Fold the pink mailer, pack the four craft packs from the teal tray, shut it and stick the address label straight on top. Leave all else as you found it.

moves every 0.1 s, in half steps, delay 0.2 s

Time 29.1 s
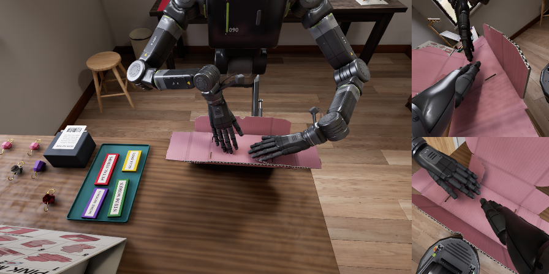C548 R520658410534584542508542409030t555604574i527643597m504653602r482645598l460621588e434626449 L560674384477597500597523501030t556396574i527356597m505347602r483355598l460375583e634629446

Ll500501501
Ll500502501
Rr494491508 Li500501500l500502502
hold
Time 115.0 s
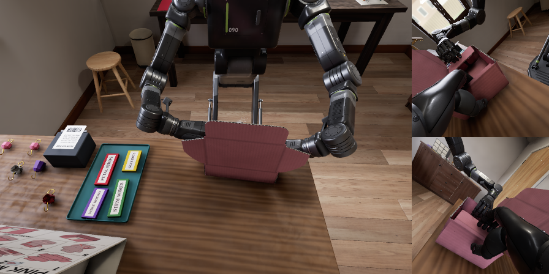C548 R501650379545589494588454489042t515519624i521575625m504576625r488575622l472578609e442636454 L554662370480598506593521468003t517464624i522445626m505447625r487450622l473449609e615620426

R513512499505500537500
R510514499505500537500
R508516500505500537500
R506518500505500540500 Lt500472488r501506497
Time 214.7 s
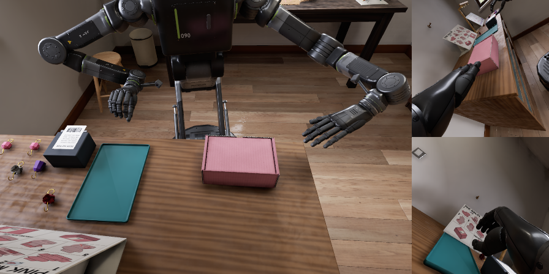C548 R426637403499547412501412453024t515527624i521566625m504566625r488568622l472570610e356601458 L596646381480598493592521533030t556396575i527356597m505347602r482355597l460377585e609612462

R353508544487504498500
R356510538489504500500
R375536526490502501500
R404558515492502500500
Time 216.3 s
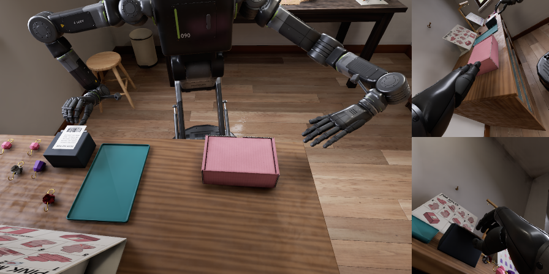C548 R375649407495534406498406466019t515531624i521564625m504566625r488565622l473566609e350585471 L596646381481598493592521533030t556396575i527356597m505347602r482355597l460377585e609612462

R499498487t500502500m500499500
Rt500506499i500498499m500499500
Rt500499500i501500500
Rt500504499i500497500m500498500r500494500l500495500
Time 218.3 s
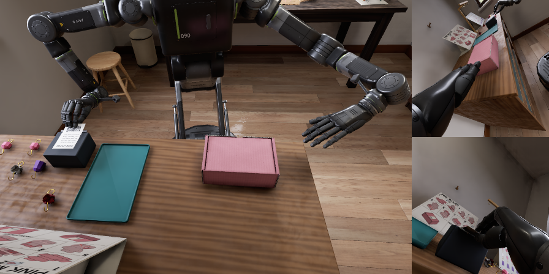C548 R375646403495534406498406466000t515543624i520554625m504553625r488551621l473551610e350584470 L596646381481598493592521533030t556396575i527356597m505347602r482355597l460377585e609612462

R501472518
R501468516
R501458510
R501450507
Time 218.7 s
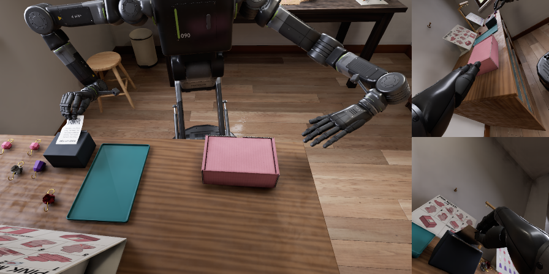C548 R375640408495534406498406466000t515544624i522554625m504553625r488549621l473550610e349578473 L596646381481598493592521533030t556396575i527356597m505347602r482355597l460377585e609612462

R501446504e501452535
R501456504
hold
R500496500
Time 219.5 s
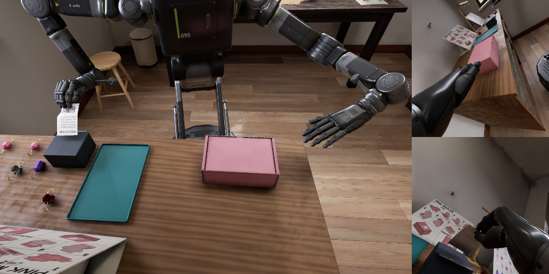C548 R375629409495534406498406466000t515544624i522554625m504553625r488549621l473550610e349567481 L596646381481598493592521533030t556396575i527356597m505347602r482355597l460377585e609611462

R501498499
R503500497
hold
hold
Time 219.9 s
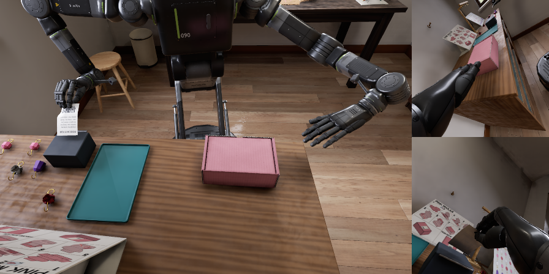C548 R375629409495534406498406466000t515544624i522554625m504553625r488549621l473550610e349567481 L596646381481598493592521533030t556396575i527356597m505347602r482355597l460377585e609611462

hold
R558496486
R615492470
R644490462
R642490463
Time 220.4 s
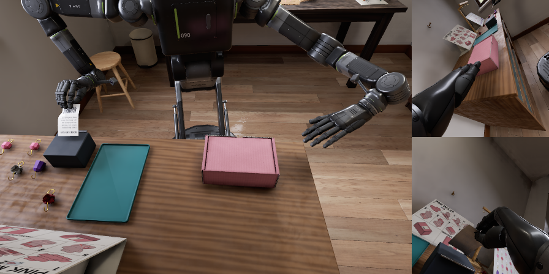C548 R376629409495534406498406466000t515544624i522554625m504553625r488549621l473550610e349569479 L596646381481598493592521533030t556396575i527356597m505347602r482355597l460377585e609611462

R642490463500500500500t502518492m501492496
R641490465
R644490465500500500500e557622401
R641490465e577618395
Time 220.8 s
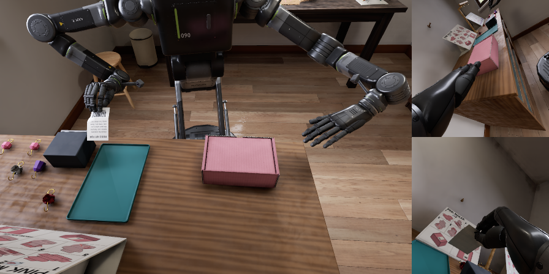C548 R409627400494534406498406466000t515544624i522554625m504553625r488549621l473550610e351588466 L596646381481598493592521533030t556396575i527356597m505347602r482355597l460377585e609611462

R641490465500500500500e595612400
R639490466e609610423
R642490466e623612446
R639492466500500500500e632598456
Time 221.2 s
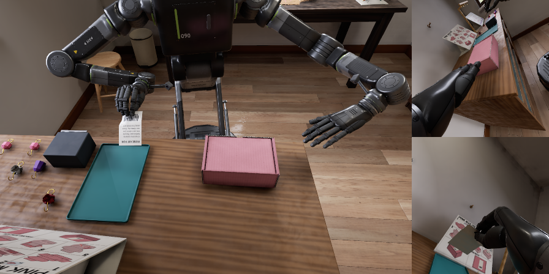C548 R439626393493534406497406466000t515544624i522554625m504553625r488549621l473550610e366613445 L596646381481598493592521533030t556396575i527356597m505347602r482355597l460377585e609612462

R639494466e638580462
R641498467e642568474
R641506467e643550479
R638510467e640528479
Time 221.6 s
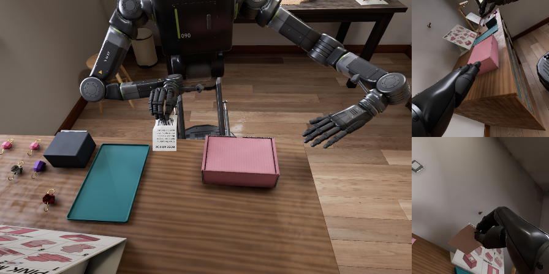C548 R469624385493534406497406466000t515544624i522554625m504553625r488549621l473550610e394634435 L596646381480598493592521533030t556396575i527356597m505347602r482355597l460377585e609612462

R639510466e640512479
R636514469500500500500e639500486
R639514469e642490491
R631512471e629474493
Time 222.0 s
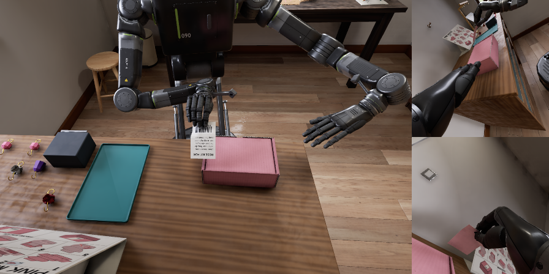C548 R499626378492534406497406466000t515544624i522554625m504553625r488549621l473550610e424641431 L596646381480598493592521533030t556396575i527356597m505347602r482355597l460377585e609612462

R582508482e582478493
R527502493
Rt502517493i498487494
hold
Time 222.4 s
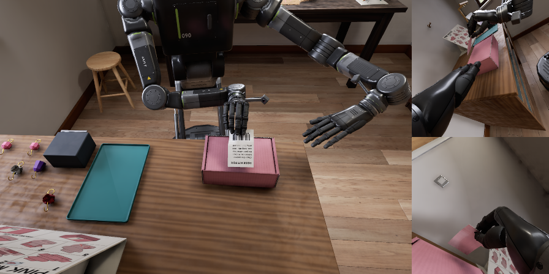C548 R525628373492534406497406466000t516544624i522554625m504553625r488549621l473550610e449637429 L597646381480598493592521533030t556396575i527356597m505347602r482355597l460377585e609612462

R496500501
hold
hold
R497500503
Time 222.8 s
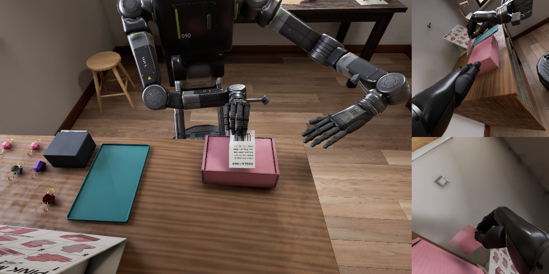C548 R525628372492534406497406466000t515543624i521554625m504553625r488549621l473550610e449637429 L596646381480598493592521533030t556396575i527356597m505347602r482355597l460377585e609612462

hold
hold
hold
R497508506 L476496490501504496500
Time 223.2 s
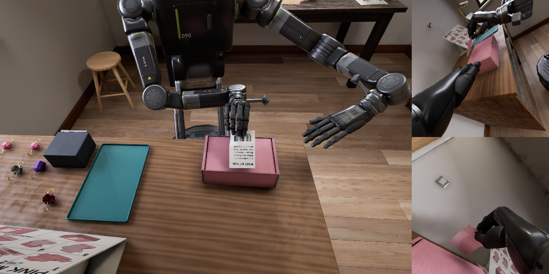C548 R525629373492535406497406466000t515543624i520554625m504553625r488549621l473550610e449637429 L596646381480598493592521533030t556396575i527356597m505347602r482355597l460377585e609612462

R497520511 L455492479502508493500
R496526513 L443490472502510493500
R496524513499502499500 L444492473502510493500
R498522516 L445492475503510492500
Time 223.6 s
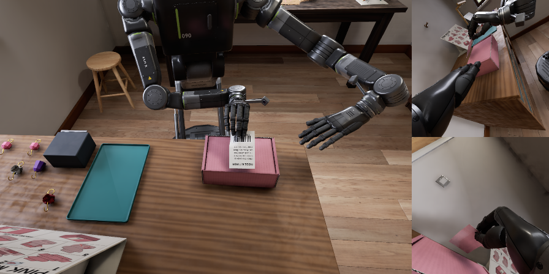C548 R525631374492535406497406466000t515543624i520554625m504553625r488549621l473550610e449638430 L592646378483598494593518530030t556396575i527356597m505347602r482355597l460377585e607612459

R501522518 L445492475502510493500
R501522518 L447492474502508493500
R498522518 L445492472502508493500
R498522518 L444492473502510493500
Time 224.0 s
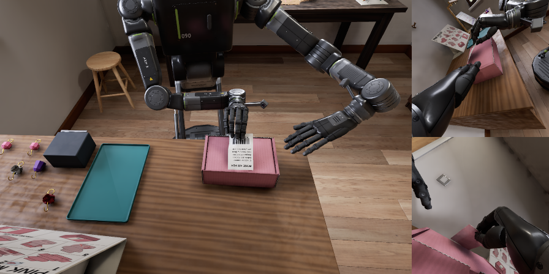C548 R525636376492534406497406466000t515543624i520554625m504553625r488549621l473550610e450640433 L581645373487599497596513524030t556396575i527356597m505347602r482355597l460377585e603612451

R498522516 L448492478502510493500
R498512510 L468494487
hold
hold
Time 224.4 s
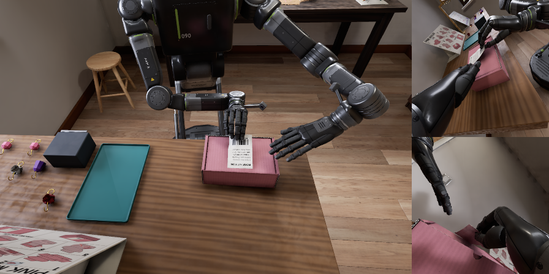C548 R525641379492534406496406466000t515543624i520554625m504553625r488549621l473550610e450642436 L571644367492600499598508518030t556396575i527356597m505347602r482355597l460377585e596611443

R499498501
hold
hold
hold
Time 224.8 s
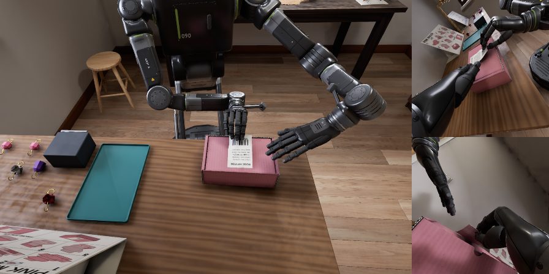C548 R525642380492534406497406466000t515543624i520554625m504553625r488549621l473550610e450643436 L569644366493600499598507517030t556396575i527356597m505347602r482355597l460377585e596611442

R497496500
hold
hold
hold
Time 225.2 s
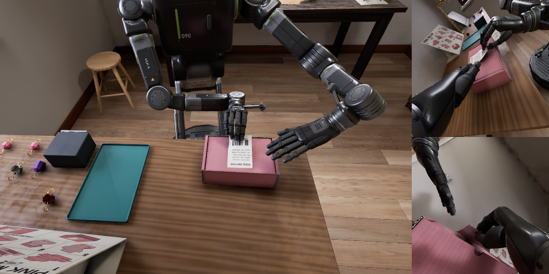C548 R525642380492534406497406466000t515543624i520554625m504553625r488549621l473550610e450643436 L569644366493600499598507517030t556396575i527356597m505347602r482355597l460377585e596611442

L465502501506506497500
Rt501512495i500490496m500494497 L431508500510512496500
R496498501t500504499i500496499m500498499 L414510500513516496500
Rt500499500i500501500m500501500r500501500l500501500 L422514503513516496500
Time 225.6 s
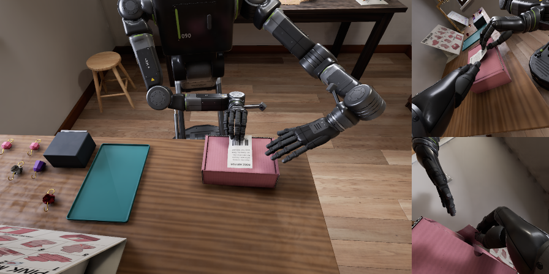C548 R525642380492534406497406466000t515543624i520554625m504553625r488549621l473550610e450643436 L567644366493600501599507515030t556396575i527356597m505347602r482355597l460377585e595611441

Rt500499500i499501500m500502500r500502500l500502500 L450530503
Rt500498500i500502500m500502500r500503500l500503500 L482546504503502500500e489512500
Rt500498500i500503500m500503500r500503500l500503500 L499544504
Rt500493500i500506500m500505500r500507500l499507500 L501530501500500500500
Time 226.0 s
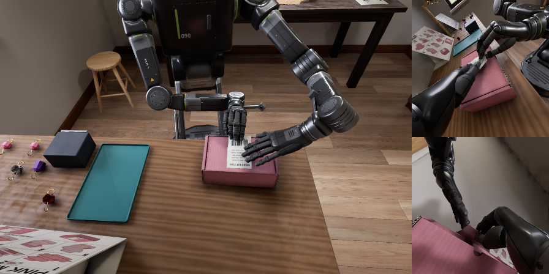C548 R524642380492534406496406466000t515542624i521555625m504555625r488549621l473551609e450643436 L552648366497600509600503506030t556396575i527356597m505347602r482355597l460377585e586613435

Rt500492500i500504500m500505500r500508501l500508500 L499530501i500499499m499501502
R497496500t500493499r499507501 L497532500m499501502
R497484494r499504501l500505500 L497528500m498502504
R497472489 L496522501r498504506
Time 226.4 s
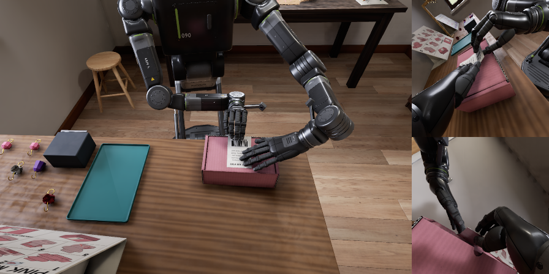C548 R525642380492534406497406466011t515534625i521560625m504559625r488557621l472558609e450642436 L552655366493599509600506506033t556396575i528354595m506343597r483352594l460377585e586614435

R496466487r500501500e499486482 Li498502502m497507509r497505506
R497466489t501504500 Li498503503m497510512r497506507
R499468493t501506499 Li498504504m496510512r496507508
R499470499t501508499 Li499505505r496507508
